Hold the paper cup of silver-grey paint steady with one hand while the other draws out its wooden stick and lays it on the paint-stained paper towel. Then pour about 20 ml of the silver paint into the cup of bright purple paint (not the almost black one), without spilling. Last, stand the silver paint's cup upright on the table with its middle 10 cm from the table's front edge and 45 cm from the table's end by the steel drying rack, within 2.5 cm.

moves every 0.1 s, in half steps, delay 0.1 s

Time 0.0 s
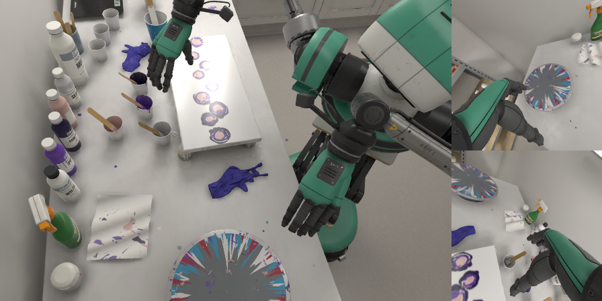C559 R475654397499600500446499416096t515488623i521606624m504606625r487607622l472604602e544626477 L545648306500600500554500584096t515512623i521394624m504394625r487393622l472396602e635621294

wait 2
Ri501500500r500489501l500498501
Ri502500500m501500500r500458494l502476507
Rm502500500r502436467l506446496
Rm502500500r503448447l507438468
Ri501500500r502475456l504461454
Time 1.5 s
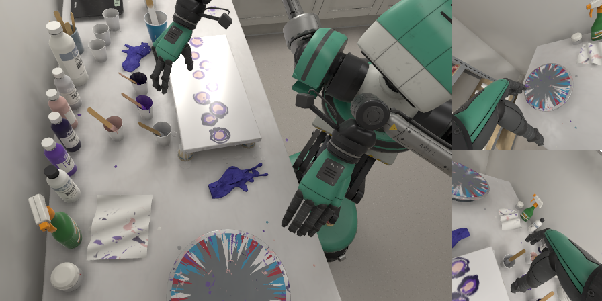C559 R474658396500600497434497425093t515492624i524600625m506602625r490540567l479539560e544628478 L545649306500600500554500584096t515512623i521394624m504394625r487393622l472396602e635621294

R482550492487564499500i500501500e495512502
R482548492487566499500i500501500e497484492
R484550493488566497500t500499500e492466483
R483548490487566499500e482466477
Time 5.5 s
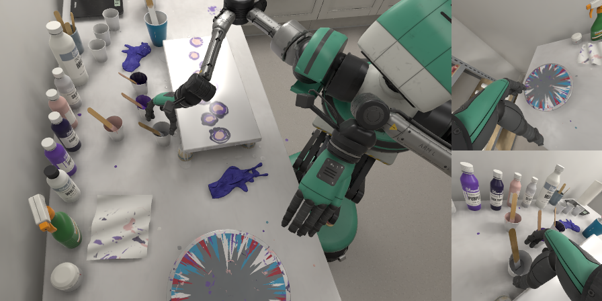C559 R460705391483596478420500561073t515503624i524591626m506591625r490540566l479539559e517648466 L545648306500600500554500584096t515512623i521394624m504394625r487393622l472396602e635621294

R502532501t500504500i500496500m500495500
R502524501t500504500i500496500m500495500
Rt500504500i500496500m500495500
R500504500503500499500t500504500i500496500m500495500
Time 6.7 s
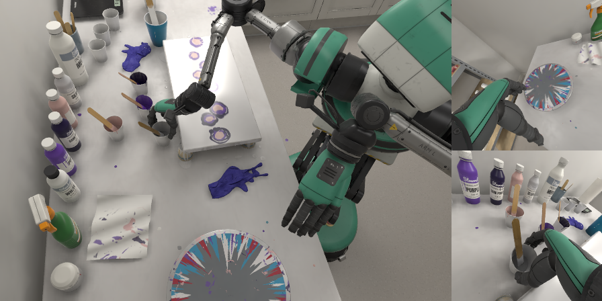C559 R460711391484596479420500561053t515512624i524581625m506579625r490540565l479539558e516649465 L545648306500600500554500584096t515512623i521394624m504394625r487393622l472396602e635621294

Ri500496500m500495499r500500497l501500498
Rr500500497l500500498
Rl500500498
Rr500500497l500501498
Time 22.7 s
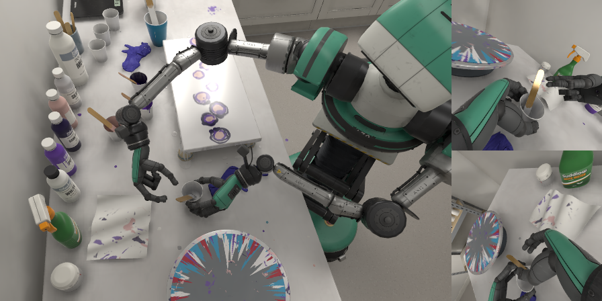C559 R470698332586532460448556435039t515520624i524573625m506574625r490540566l479539559e498661434 L489714336414547520522500598055t515488624i521419625m504418625r491415622l473411609e612691315

R491500496490490487500r501500500 Li500499500m500505500r499504500
Li500499500m500505500r498504500
Lt500496500i500502500m499500500r499507500
Lt500490500i500505500r499506500
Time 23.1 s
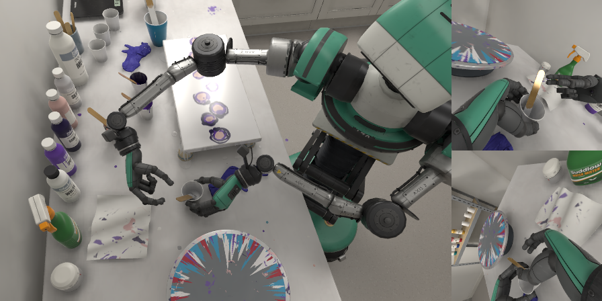C559 R469697331590523464457555429039t515520624i524574626m506574625r490540566l479539560e496664425 L489714336414547520522500598055t515490624i521419625m504422626r490420622l473410609e612692314

hold
Lm500502499r499502500
Lt500494499i500505499m501504499
hold
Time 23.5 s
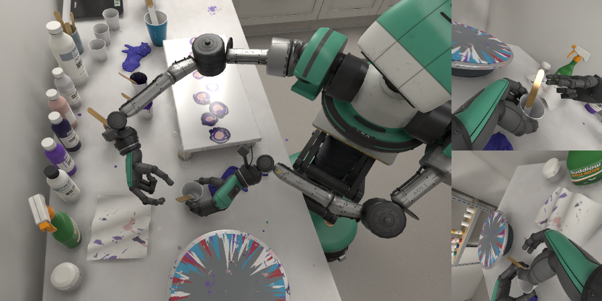C559 R469697331590523463457555429039t515520624i524574626m506574625r490540566l479539560e496664425 L489714336414547520522500597051t515487625i521420626m504421625r489425622l473410609e612692314

Lr499501500
hold
R503498499t500503500i500496500m500497500
R511502494t500505500i500494500m500495500
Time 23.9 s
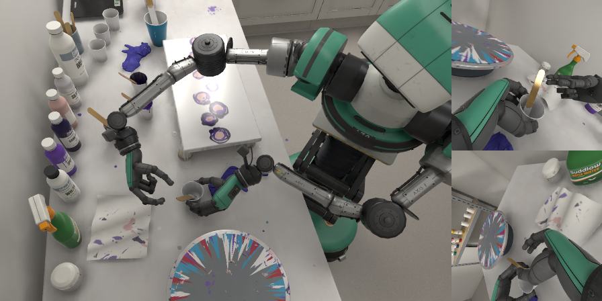C559 R469697331590523463457556429039t515520624i524574626m506574625r490540566l479539560e496664425 L489714336414547520522500598050t515487624i521421625m504422625r488426622l473410609e612692314

R522506490t500505500i500494500m500495500
R535508485t500505500i500494500m500495500
R540508483t500505500i500494500m500495500
R540508485t500505500i500494500m500495500
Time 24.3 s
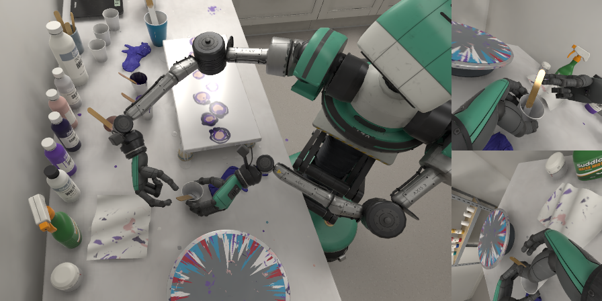C559 R474699329590523463457556429027t515526625i524566626m506568626r490540566l479539560e497664427 L489714336414547520522500598050t515487624i521421625m504422625r488426622l473410609e612692314

R529508489t500505500i500494500m500494500
R517504492t500505500i500494500m500494500 Lt501493500i499504500r500501499
Rt500505500i500493500m500494500
Rt500505500i500493500m500494500
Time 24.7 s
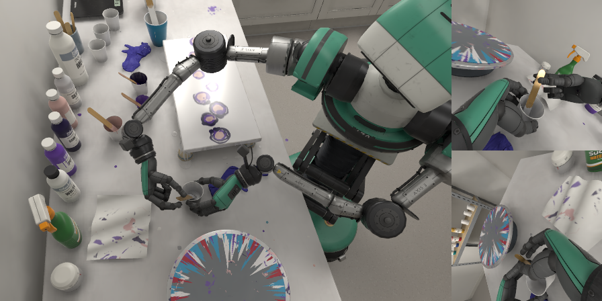C559 R479700327590523463457556429013t515531625i524559626m506560626r490540566l479539560e497664429 L489714336414547520522500598050t515486624i521421625m504422625r488427622l473410609e612692314

Rt500505500i500493500m500494500
Rt500505500i500494500m500494500
Rt500505500m500494500
Rt500503499i499496499m500499499
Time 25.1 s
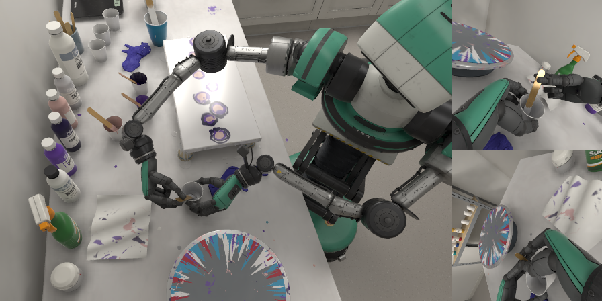C559 R479700327590523463457556429001t515536625i524552626m506553626r490540566l479539560e497664429 L489714336414547520522500598049t516486625i521421625m504422625r488427621l473410609e612692314

Rt500507497i499496498m500498498r500500498l500500499
Rt501512495i498495498m500497497r500500497l500500497
Rt501513495i498494497
Ri498493497m499496498r500500497l501500497
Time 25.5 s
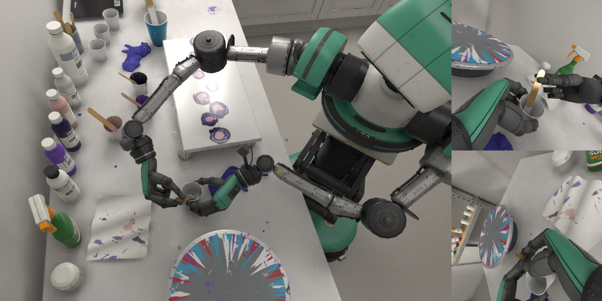C559 R479700327590523463457556429000t515538624i524550626m506551624r491540564l479539558e497664429 L489714336414547520522500598049t516485625i521421625m504422625r488427621l473410609e612692314

Rr500500497l501501498
Rl501501498 Lt499494499i500505500m500503500
Rr499500497l500500498
R500496500
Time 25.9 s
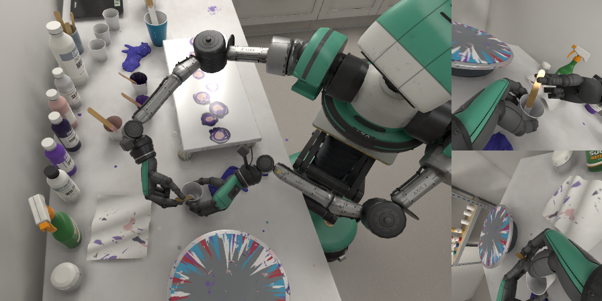C559 R479700327590523463457556429000t515538624i524550625m506551624r491540561l479540555e497664429 L489714336414547520522500598049t516485624i521421625m504422625r488427621l473410609e612692314

R497480497r500500497l500500498
R493460490
R491440485
R490428483r500501498l500501499
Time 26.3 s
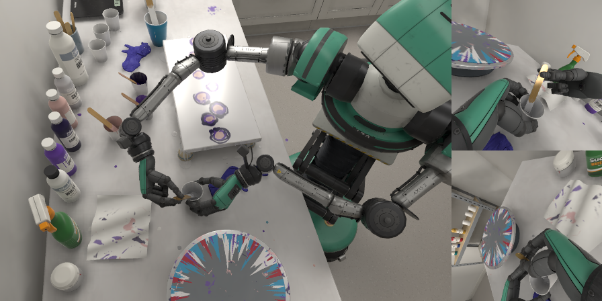C559 R478695326590523463457556429000t515538624i524550625m506552624r491540558l479540553e497663429 L489714336414547520522500598049t515486624i521422626m504423625r488427621l473410609e612692314

R489422480
R486422478
R480430476507498510500m500495498r499501499l500501499e492474459
R470446474514494524500
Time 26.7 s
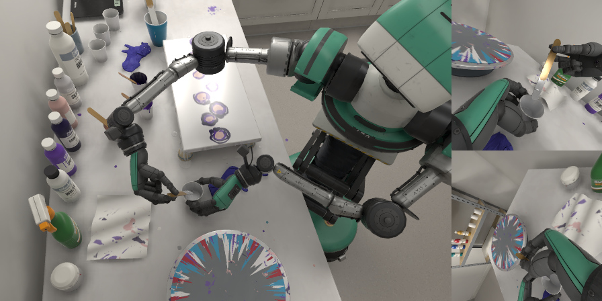C559 R475680322590524464457556429000t515538624i524550625m506552624r491541557l479541552e496661424 L489714336414547520522500598049t515486624i521422626m504423625r488427621l473410609e612692314

R462484472522490540500
R456526472529488552500r500502500
R453548473533488558500
R455552474534486561500
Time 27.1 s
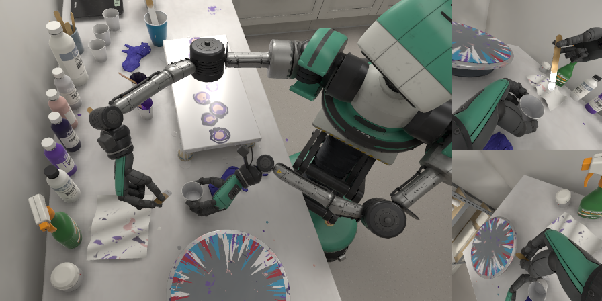C559 R467680316581554476445552435000t515538624i524550625m506551625r490542556l478542551e495655411 L489714336414547520522500598049t515486624i521422626m504423625r488427621l473410609e612692315

R457554474536486562500
R457556474536486562500
R457558474536486562500e512482442
R457560474536486562500
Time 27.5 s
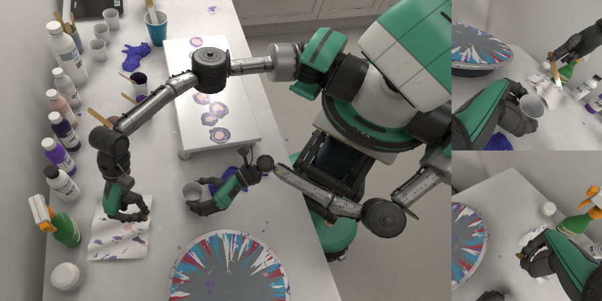C559 R457692312552586499431541440000t515538624i524550625m506551625r490543556l478542551e497652398 L489714336414547520522500598049t515486624i521422626m504423625r488427621l473410609e612692315

R457560473535486564500
R459564473534486561500
R467570477529486552500
R475576482522490538500
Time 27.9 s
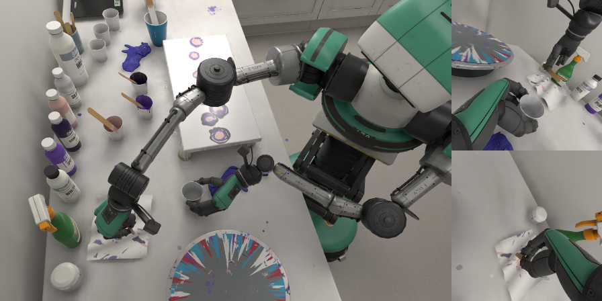C559 R447704307512596524422524442000t515538624i524550625m506551625r490543556l478542551e500651386 L489714336414547520522500598049t515486624i521422626m504423625r488427621l473410609e612692314

R486572492514494524500
R495562498
R500546500
R502534501
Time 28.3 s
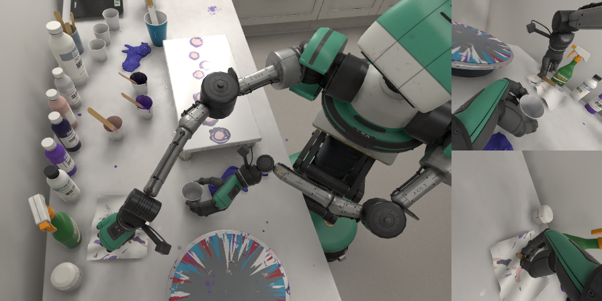C559 R444717306497595532422518441000t515538624i524550625m506551625r490543556l478542551e503656380 L489714336414547520522500598049t515486624i521422626m504423625r488427621l473410609e612692314

R502518501
Rt502511497m500494497r500500499
hold
hold
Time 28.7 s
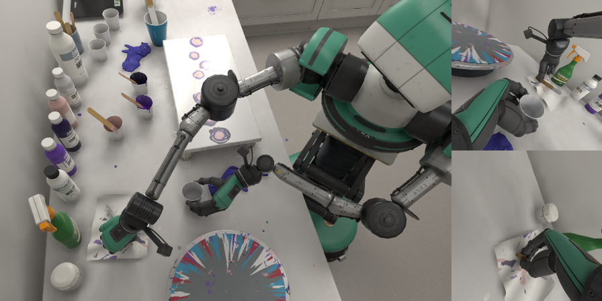C559 R444721306497595532422518441000t515538624i524550625m506551624r490543556l478542551e503658380 L489714336414547520522500598049t515486624i521422626m504423625r488427621l473410609e612692314

hold
R500502500t501506498i499496499m499497498 Lt500497500i500502500m500501500
Rt500500499i500499500m499500500 Lt499500500i500500501m500501500
R500502500t500499500i500501500m500501500 Lt500501500i500499500m500499500r500499500l500499500
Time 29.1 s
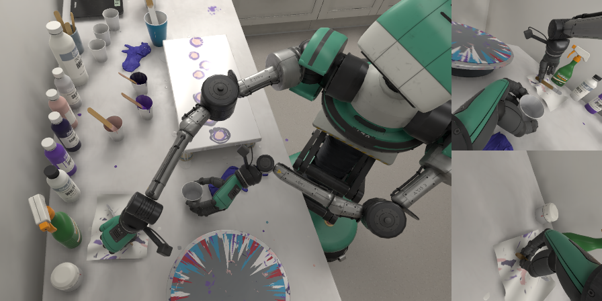C559 R444721306497595532422518441000t515538624i524550626m506551624r490543556l478542551e503658380 L489714336414547520522500598049t515486624i521422626m504423626r488427621l473410609e612692314

Rt500499500i500502500m500502500 Lt500502500i500498500m500498500r500498500l500498499
Rt500498500i500503500m501503500 Lt500502500i500498499m500497500r500497500l500497499
Rt500498500i500503500m500503500 Lt500503500i500497500m500497500r500496500l500496499
Rt500492500i500514501m500510500r500499504l500499503 Lt500507500i500492500m500491500r500487500l500493497
